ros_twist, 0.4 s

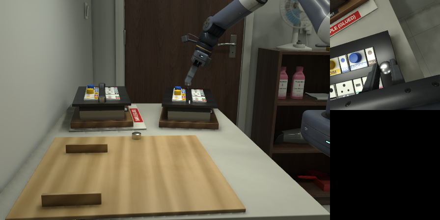R 431 -488 115, 41 -5 -91, -14 -99 -1, 24. Base. Camera 664 823 308, -11 -97 -23, -99 10 2

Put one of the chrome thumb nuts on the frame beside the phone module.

twist: {linear: {x: 0.000, y: 0.001, z: -0.032}, angular: {x: 0.00, y: 0.00, z: 0.00}}
gripper: {position: 0.014}
cmd_vel: {linear: {x: 0.000, y: 0.000}, angular: {z: 0.000}}
